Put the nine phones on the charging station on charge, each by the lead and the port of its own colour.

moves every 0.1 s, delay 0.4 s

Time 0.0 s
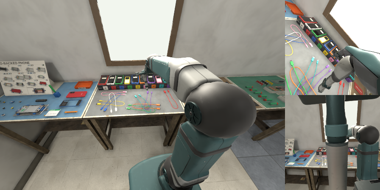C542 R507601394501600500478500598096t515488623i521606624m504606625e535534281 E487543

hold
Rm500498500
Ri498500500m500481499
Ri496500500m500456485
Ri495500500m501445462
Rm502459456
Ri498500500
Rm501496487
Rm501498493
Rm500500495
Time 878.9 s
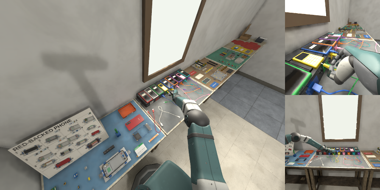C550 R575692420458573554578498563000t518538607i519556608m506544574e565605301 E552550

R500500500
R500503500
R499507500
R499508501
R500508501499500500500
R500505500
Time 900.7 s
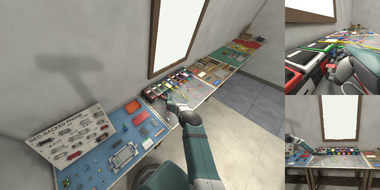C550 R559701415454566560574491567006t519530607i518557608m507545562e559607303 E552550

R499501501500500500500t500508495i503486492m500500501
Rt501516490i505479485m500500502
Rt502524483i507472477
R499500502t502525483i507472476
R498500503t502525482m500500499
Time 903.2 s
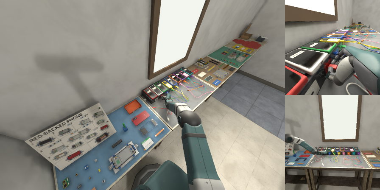C550 R557701416452567556574497567004t519533608i518558611m507545563e558608302 E552550

R500500500i499512497m500499507
Rt499498499i500505498m500498507
Rm499500506
Ri500497500m499500505
Rm499501505
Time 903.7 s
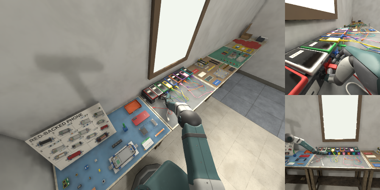C550 R557701416452568556574498567019t518523608i517569609m507544566e558607302 E552550

Rt500501500m500501505
hold
hold
hold
R503502496
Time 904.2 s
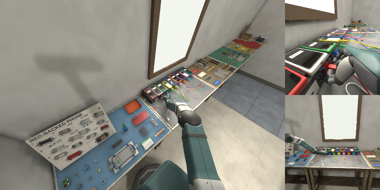C550 R558701416452568556574498567016t517525607i517568608m506543574e558607303 E552550

R507503491499501500500
R509504488
R509503489500501500500m500500499
R506502493500501500500
Rm500500498
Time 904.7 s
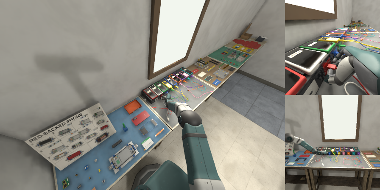C550 R559701414453568556575498566016t517526607i517568608m506544576e559606302 E552550

hold
Rt500506500i501494500
Rt500510500
Rt500505500i501494500
Ri500494499
hold
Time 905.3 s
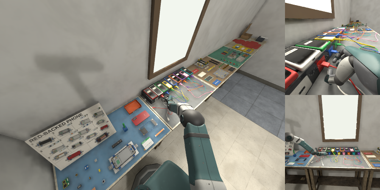C550 R561702411453568556576498565015t517526607i517568608m506544574e560604302 E552550

Rt500500499i500497500
Rt500502500
Rt500503500
Rt500500499i500498499
Rt501502498i501495498m500500498
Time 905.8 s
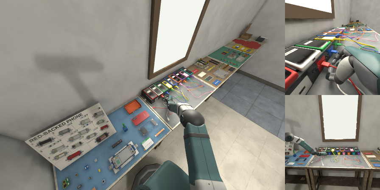C550 R561702411453568556576498565004t517533606i518559608m506544574e560604302 E552550

Rt500500499i500499499m500499500
Rt500502499i500498499m500500499
Rt500501501i500502501m500500501
Rm500500501
hold
Rt500500501
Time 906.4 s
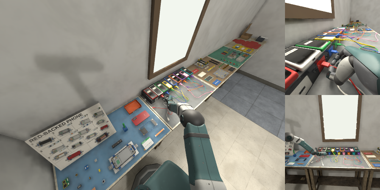C550 R561702411453568556576498565000t518536606i519557608m506543574e560604302 E552550

R498500501
R497500503
R497500503
R496499504500499500500
R495499505i499501501
R494499506
R492499507
R492499508i499502502
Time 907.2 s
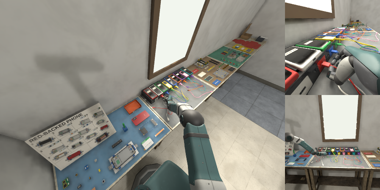C550 R560702412453568556575499566000t517536606i519557607m506543574e559605302 E552550

R500500501 B500500500
R500500501t501503499i500498501m500500499
Rt501507497i501494498m500500497
Rt501509495i501492496
Rt501508496i501493497m500500497
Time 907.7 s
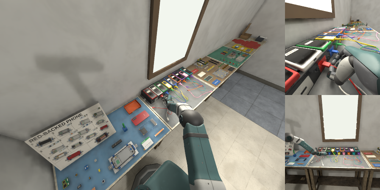C550 R559702412453568556575499566000t517536606i518558607m506543574e559605303 E552550

Rt501508496m500500497
R500499501500500500500t501504499i500498500m500500497
Rt500500501i499502502m500500497
Rt500499501m500500497
R498499503m500500499
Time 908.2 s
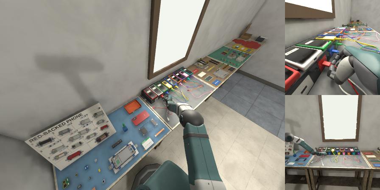C550 R560702412453568556575498566000t518539605i519554605m506544570e559605302 E552550

R497499504500499500500m500500502
R496499505m500500504
R495499506
R494499508m500500503
R493499509
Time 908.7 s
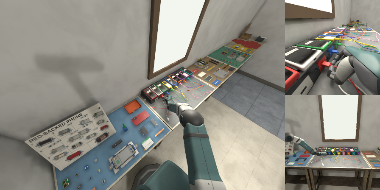C550 R560702412453568556575499566000t517538606i519555606m507544567e559605302 E552550

R492498510500498499500
R491498511
R499501501500500500500 B500500500
hold
hold
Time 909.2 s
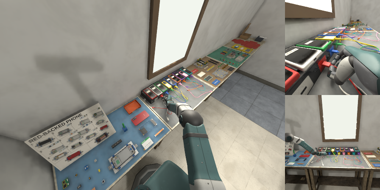C550 R559703413452568555575499566000t517538605i519555605m507543572e558606303 E552550

hold
R498501503
R499501503
hold
R500500501
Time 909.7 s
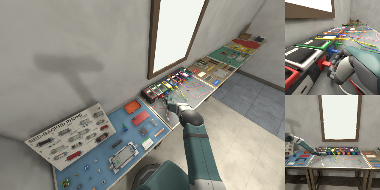C550 R559703412452568556575499566000t517538606i519555606m507543572e559605303 E552550

R501500500
R500500500
R500500500500500500500
Rt500498500i499504501m500500502
hold
Rt501493500i499509501
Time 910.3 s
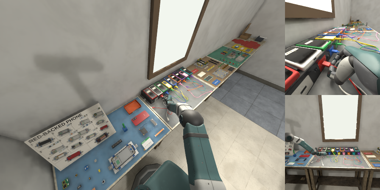C550 R560703412453568555575499566000t517537606i519555607m507543572e559605302 E552550

Rt500488500i498514501
Rt500491500i499511500
Ri499504500
R500500500i500499499
R497500504i500498500
R495499507501499500500
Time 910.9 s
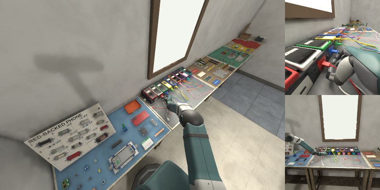C550 R560703412453568555575499566015t518527606i517569608m507543574e559605302 E552550

R494499509
R494499508500499499500t500501500
R496499505500499499500m499500501
hold
hold
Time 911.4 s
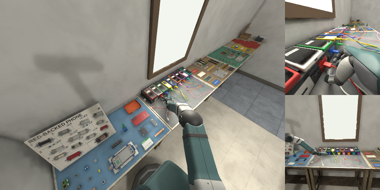C550 R558702414452568556575498566015t518526606i517568608m507543574e558607302 E552550

Rt500504500i501495500
hold
Rt500504500i501495500
Rt499500500i501495500
Rt499497500i500495500
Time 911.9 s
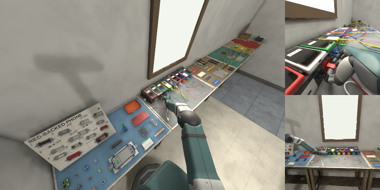C550 R557702416452568555574498567013t518527606i517567608m506543574e558608303 E552550

Rt500497500i500495500
Rt500498500i500495500
Ri500495500
Rt500501500i500499499
Rt500507498i501494496m501500499
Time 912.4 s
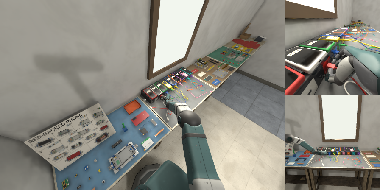C550 R557702416452568555574498567009t517527606i518559608m506543574e558608303 E552550

Rt502515494i503487491m501500497
Rt503522489i505480486
Rt503523487i505478484m500500497
Ri505477484m500500497
Rt503523486m500500497
Ri506476483m500500497
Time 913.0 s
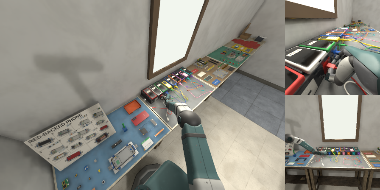C550 R557702416452568555574498567005t518531606i518557608m507544572e558608303 E552550

Rt503523485i506475482m500500497
hold
R500501500t503524484i506475481m500500497
hold
R501501499500501501500m500500497
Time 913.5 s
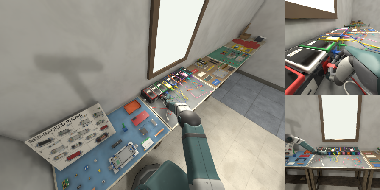C550 R557702416452568555574497567004t518532607i518558609m507544569e558608303 E552550

R502501498
R503501497i506474480m500501498
R503501497
R503501496
R503501495499501501500
R504501495
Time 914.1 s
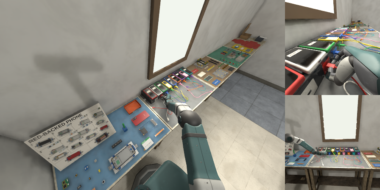C550 R558702415452568556574497567004t518532608i518557610m507545564e559607302 E552550

hold
R501500497
hold
hold
hold
R501500498
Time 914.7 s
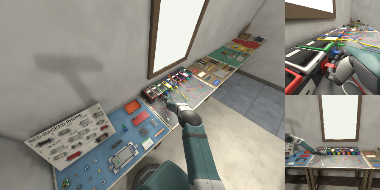C550 R559702414452568556575498566004t519532608i518557610m507545563e559607302 E552550

Rt502526481i506474478m500500499
R500500500500500500500t502527479i507473476
R499500501t502528479
R497500502i507472476
R496500503
R496499504500499500500
R494499505
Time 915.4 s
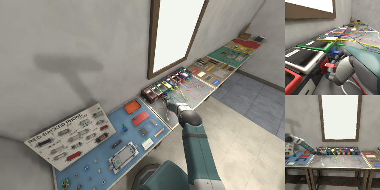C550 R558702415452568555575498566004t519532608i518557610m507545563e559607302 E552550

R493499506
R493499507
R492498508
R492498509500499499500t505525481
hold
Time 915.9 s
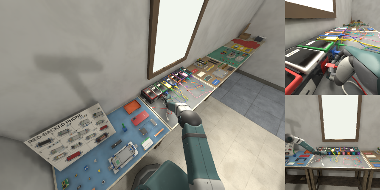C550 R557702415452568555574499567003t516534607i518558611m507545563e558608303 E552550

R494498508501499499500
hold
hold
R496499506t507524484i508470475
R498499504
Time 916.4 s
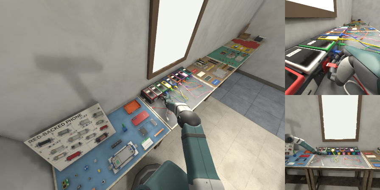C550 R556702416451568555574499567002t514535605i518559611m507545563e557608303 E552550

R500500502501500499500
R502500501t505519489i506475483
R501500501501500499500t502507497i502490496
R500500501t499499500i500501500
R501500501t499497500i500503500
Rt499495500i499505499
Rt500489501i499512498m500499505
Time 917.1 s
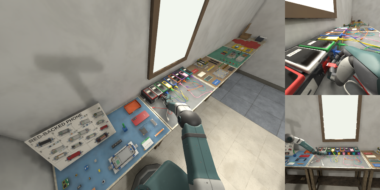C550 R558702415452568556574498567003t515534606i518559611m507545563e558608303 E552550

Rt501488501i499508497m500499506
Rt503496500i500504498m500500506
Rt502502500i500499499m500500506
R498500500t502504499m500500505
Rm499499505
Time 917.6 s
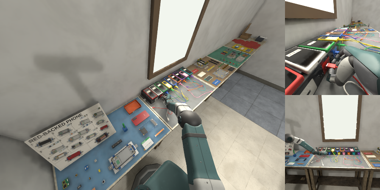C550 R558702415452568556574497567016t514526607i517568610m507544565e558608302 E552550

Rm499500504
Rm499500504
R500501500
R503501496
R507501492500501500500
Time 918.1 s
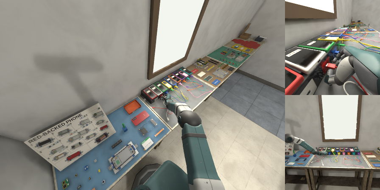C550 R558702416452568556574497567016t517526606i517569608m506543573e558608303 E552550

R509501489500502501500
R509501489499502501500m501501501
R505500493
R502500498m501500499
Rm500500498
hold
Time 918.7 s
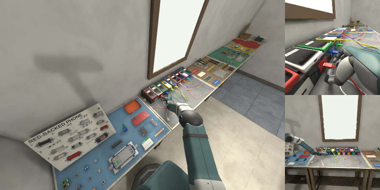C550 R561702411453568556576498565016t517526606i517569608m506544576e560605302 E552550

hold
R499499500
Rt501505501i501494500
Rt500506500i500497499
Rt500503499i501497498m500500498
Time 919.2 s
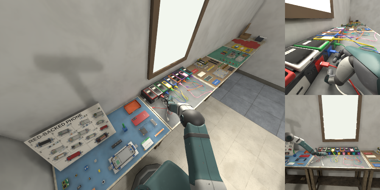C550 R561703411453568556576498565016t517526606i517569608m506544575e560604302 E552550

Rt500507500i501495500m500499500
Rt500506500
Rt500502501i500496501m500500501
Ri500496500
Rt500499500
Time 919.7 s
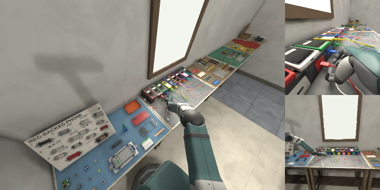C550 R561702411453568556576498565008t517531606i518564607m506544573e560604302 E552550

Rt500502500
Rt500500499
Rt501502498i501497498m500500499
Rt500500499i500499499m499500500
Rt500502499i500497499m500500499
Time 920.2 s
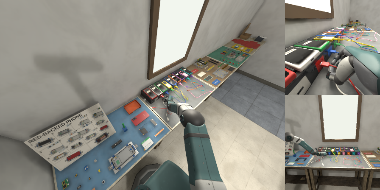C550 R561702411453568556576498565000t518535605i519557607m506544574e560604302 E552550

Rt500504499i500496499m500500497
Rt500501501i500501501m500500501
Rt500501500i500500501m500500501
Rt500499501i500503501m500500502
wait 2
R499499500
R498499500
R497500500501499500500
R498500500
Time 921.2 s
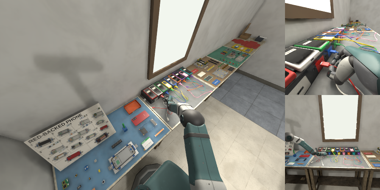C550 R561702411453568556576498565000t518537606i519558608m506543574e560604302 E552550

hold
R500499500500500500500
Ri500499500
Ri499499500
hold
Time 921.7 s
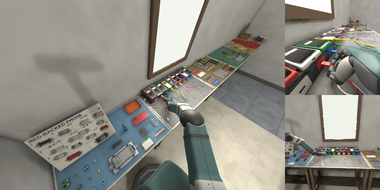C550 R560702411453568556575498566000t518537606i518557608m506543574e559604302 E552550

R499500501
R497500502
R496500503500499500500
R496500505
R495499506i500500501
R494499507500499500500i500500501
R492499508t500505497i500497499m500500499
R491499508t501510495i501493498m500500497
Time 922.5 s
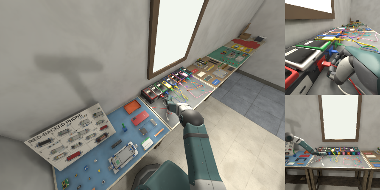C550 R559702412453568556575498566000t518536606i519557607m506543574e559605302 E552550

R500501500500500500500t502515492i502489496m500500497 B500500500
R501500500500500499500t502517490i502488495m500500497
Ri502488494m500500497
Rt502517490m500500497
Rm500500497
